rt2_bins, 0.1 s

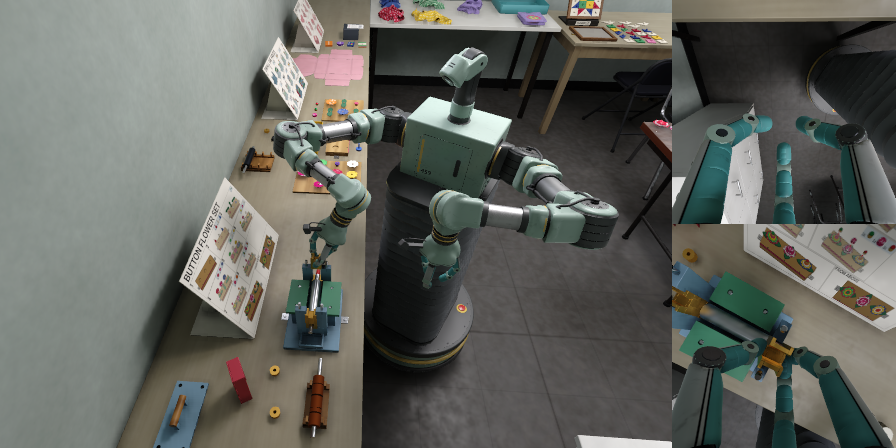R 519 -188 158, 34 -29 -89, -85 -51 -16, 12, tips 0 -30 146, 4 4 146, -6 4 146. L 459 142 235, 0 0 -100, -51 -86 0, 32, tips 0 24 146, 21 -12 146, -21 -12 147. Base. Camera 1132 284 1056, -59 -39 -70, -55 83 0

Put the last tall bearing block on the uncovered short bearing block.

0 129 129 126 125 136 129 204 128 128 128 128 128 128 128 128 128 128 128 128 128 128 128 197 128 128 128 128 128 128 128 128 128 128 128 128
